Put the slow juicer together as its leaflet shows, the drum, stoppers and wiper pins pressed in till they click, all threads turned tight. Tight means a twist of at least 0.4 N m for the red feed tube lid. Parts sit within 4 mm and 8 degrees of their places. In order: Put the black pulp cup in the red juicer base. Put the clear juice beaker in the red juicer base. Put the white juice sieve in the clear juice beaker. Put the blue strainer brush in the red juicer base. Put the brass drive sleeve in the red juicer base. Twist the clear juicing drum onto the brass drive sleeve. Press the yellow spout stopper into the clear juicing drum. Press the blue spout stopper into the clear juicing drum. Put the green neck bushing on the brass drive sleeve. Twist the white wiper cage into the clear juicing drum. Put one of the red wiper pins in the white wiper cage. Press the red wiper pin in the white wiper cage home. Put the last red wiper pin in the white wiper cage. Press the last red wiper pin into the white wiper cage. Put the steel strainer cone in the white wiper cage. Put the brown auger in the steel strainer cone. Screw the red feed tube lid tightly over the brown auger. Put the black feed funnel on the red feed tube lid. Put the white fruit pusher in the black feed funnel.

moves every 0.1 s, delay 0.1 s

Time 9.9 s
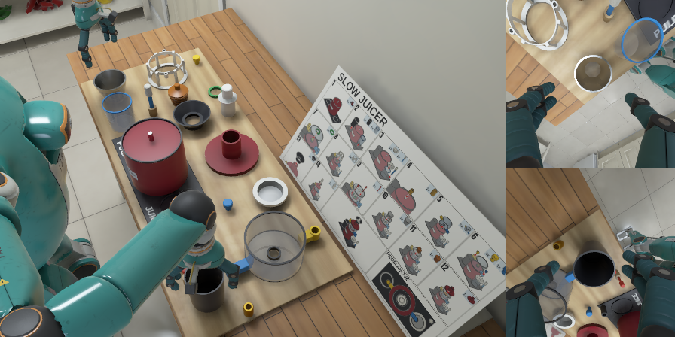C551 R476716355499600500400499505098t500442646i512557647m488557647e440634294 L393706524500600500470500405102t500560646i512441646m488441646e321637541

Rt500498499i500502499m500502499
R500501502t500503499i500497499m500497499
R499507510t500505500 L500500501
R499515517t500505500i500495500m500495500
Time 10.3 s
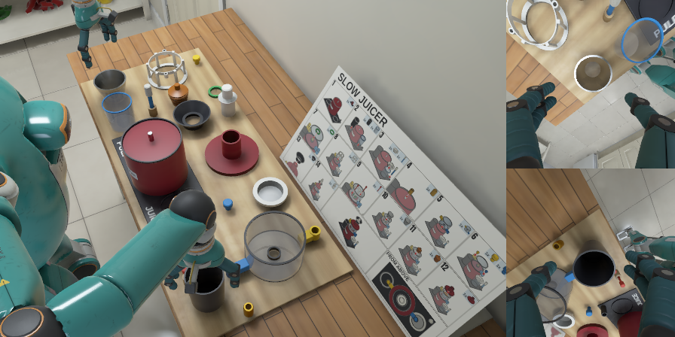C551 R476717357499600500400499505097t500442645i512556646m488556646e441636295 L393706524500600500470500405102t500560646i512441646m488441646e321637541

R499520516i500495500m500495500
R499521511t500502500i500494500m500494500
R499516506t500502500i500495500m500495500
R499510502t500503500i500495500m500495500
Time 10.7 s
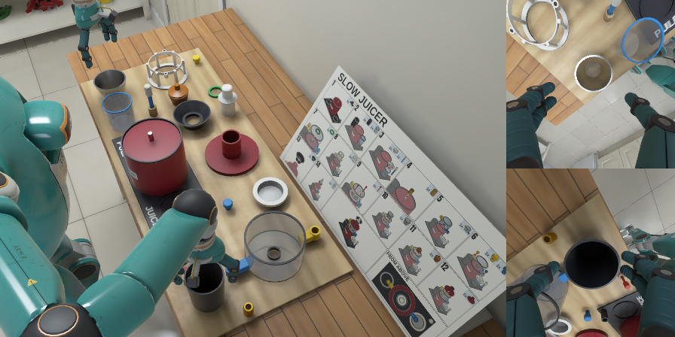C551 R475726362498600500400498505088t500445645i512551646m488551646e447642298 L393706524500600500470500405102t500560646i512441646m488441646e321637541

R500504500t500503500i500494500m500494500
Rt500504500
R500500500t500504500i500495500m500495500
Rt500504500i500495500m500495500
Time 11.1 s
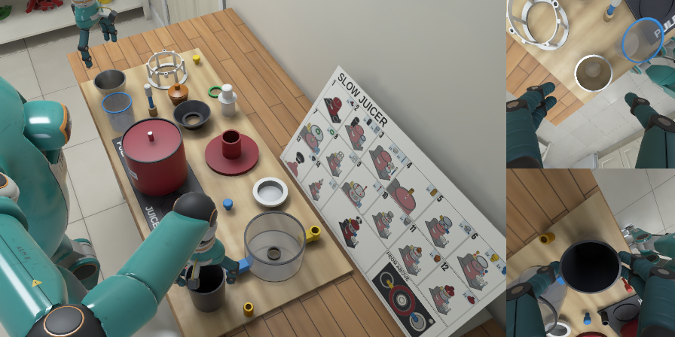C551 R475727362499600500400499505079t500449645i512545646m488545646e447642298 L393706524500600500470500405102t500560646i512441646m488441646e321637541

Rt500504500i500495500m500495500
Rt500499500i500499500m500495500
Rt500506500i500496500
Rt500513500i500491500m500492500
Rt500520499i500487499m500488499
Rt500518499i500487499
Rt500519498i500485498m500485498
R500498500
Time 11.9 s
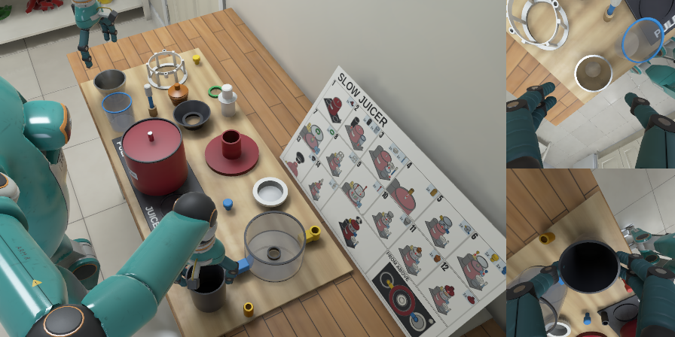C551 R475727362499600500400499505073t500452646i512543647m488542647e447642298 L393706524500600500470500405102t500560646i512441646m488441646e321637541

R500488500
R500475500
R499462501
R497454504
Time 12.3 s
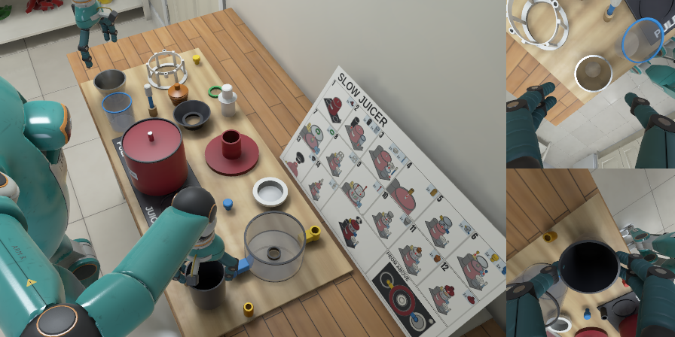C551 R475719362499600500400499505073t500452645i512543646m488542646e444638297 L393706524500600500470500405102t500560646i512441646m488441646e321637541

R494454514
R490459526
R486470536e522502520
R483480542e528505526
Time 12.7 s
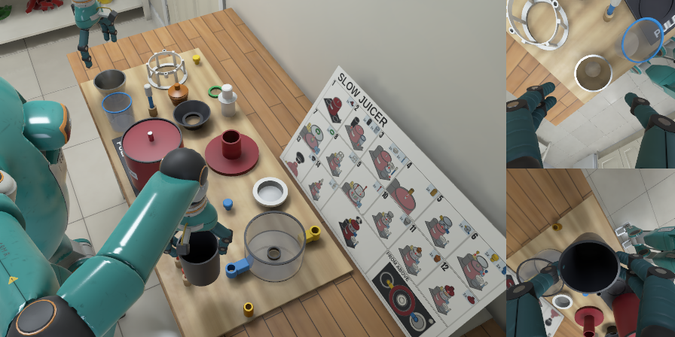C551 R472700370499600500400499505073t500452645i512542646m488542646e448636301 L393706524500600500470500405102t500560646i512441646m488441646e321637541

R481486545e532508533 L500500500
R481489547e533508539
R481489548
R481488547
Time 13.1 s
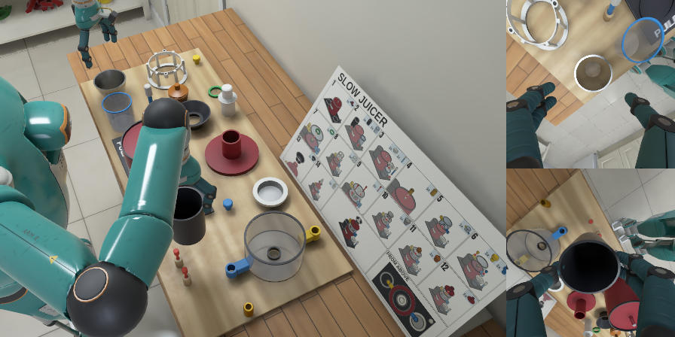C551 R462693393499600500400499505073t500452645i512542646m488542646e462639318 L393706524500600500470500405102t500560646i512441646m488441646e321637541

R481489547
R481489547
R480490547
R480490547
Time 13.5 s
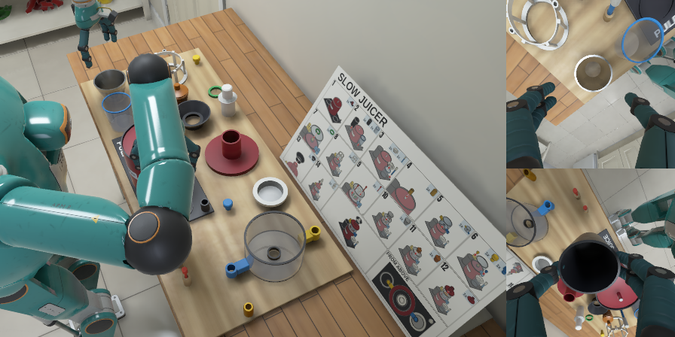C551 R454689411499600500400499505073t500452645i512542646m488542646e471639342 L393706524500600500470500405102t500560646i512441646m488441646e321637541

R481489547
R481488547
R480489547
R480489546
